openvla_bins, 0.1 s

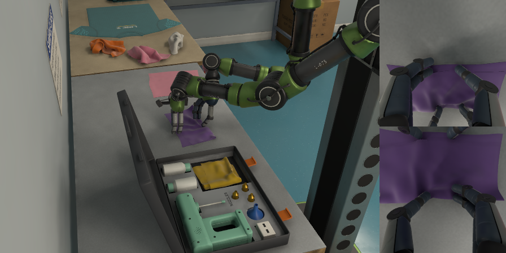R 45 -31 1597, -33 83 46, -43 -56 71, 42, tips 0 -32 145, 12 26 146, -12 27 147. L -61 2 1552, -10 85 51, -20 -52 83, 42, tips 0 33 146, 12 -25 146, -12 -26 146. Base. Camera 884, 0 -83 -56

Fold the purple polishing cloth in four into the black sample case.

128 128 128 128 128 128 48 128 128 128 128 127 128 128 128 128 128 128 128 128 128 128 74 128 128 128 128 129 128 128 130 128 128 128 128
